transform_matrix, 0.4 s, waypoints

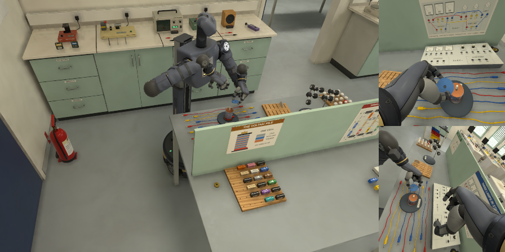R 358 -211 349, -6 9 -99, 84 54 0, 40, tips 15 9 116, 15 85 117, 7 43 74, -10 40 66, -22 39 60. L 399 -17 162, -12 -48 -87, -97 25 0, 23, tips 16 -19 124, 15 -70 125, 7 -44 65, -10 -42 58, -21 -41 52. Base. Camera 1008 -1283 1238, -45 56 -70, 76 65 3
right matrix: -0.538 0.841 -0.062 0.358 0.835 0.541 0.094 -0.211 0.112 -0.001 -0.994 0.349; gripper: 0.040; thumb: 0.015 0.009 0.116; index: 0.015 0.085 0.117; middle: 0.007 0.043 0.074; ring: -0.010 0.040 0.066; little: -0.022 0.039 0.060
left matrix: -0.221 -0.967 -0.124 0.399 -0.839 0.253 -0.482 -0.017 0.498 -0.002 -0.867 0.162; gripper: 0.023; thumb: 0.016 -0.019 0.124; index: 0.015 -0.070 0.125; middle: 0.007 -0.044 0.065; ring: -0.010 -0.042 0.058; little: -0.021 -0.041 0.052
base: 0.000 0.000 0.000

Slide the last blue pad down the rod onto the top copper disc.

right matrix: -0.538 0.841 -0.061 0.358 0.836 0.541 0.094 -0.209 0.112 -0.001 -0.994 0.349; index: 0.015 0.086 0.117; middle: 0.007 0.043 0.075; little: -0.021 0.039 0.059
left matrix: -0.245 -0.960 -0.132 0.395 -0.842 0.278 -0.463 -0.018 0.481 -0.002 -0.877 0.142; gripper: 0.008; thumb: 0.016 -0.024 0.124; index: 0.015 -0.067 0.125; middle: 0.007 -0.044 0.067; ring: -0.010 -0.042 0.060; little: -0.022 -0.040 0.054
base: 0.000 0.000 0.001
